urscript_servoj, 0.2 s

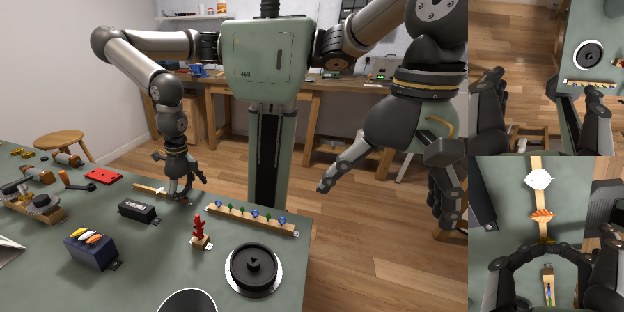R joints 97 29 -111 106 -71 0 -14, 490 -126 29, 1 0 -100, -100 0 -1, 0, tips 0 -9 129, 23 86 141, 0 4 131, -23 87 141. L joints 129 33 -134 81 -76 35 -140, 602 316 243, 0 0 -100, 0 -100 0, 126, tips 0 76 145, 23 -74 147, 0 -74 147, -23 -74 147. Torso joints 690. Base. Camera 912 215 454, -81 -33 -49, -37 93 -2
servoj([1.6854, 0.5037, -1.9340, 1.8497, -1.2433, 0.0014, -0.2389]) # right
rq_move(255) # right
set_thumb([0.000, -0.009, 0.129]) # right
set_index([0.023, 0.086, 0.141]) # right
set_middle([0.000, 0.004, 0.131]) # right
set_ring([-0.023, 0.087, 0.141]) # right
servoj([2.2555, 0.5765, -2.3304, 1.4149, -1.3265, 0.6032, -2.4469]) # left
rq_move(0) # left
set_thumb([0.000, 0.076, 0.145]) # left
set_index([0.023, -0.074, 0.147]) # left
set_middle([0.000, -0.074, 0.147]) # left
set_ring([-0.023, -0.074, 0.147]) # left
set_torso([0.690])
set_base([0.000, 0.000, 0.0000])

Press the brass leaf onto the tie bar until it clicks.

set_thumb([0.000, -0.008, 0.128]) # right
set_index([0.023, 0.090, 0.139]) # right
set_middle([0.000, 0.001, 0.129]) # right
set_ring([-0.023, 0.090, 0.139]) # right
set_base([0.000, 0.000, 0.0002])
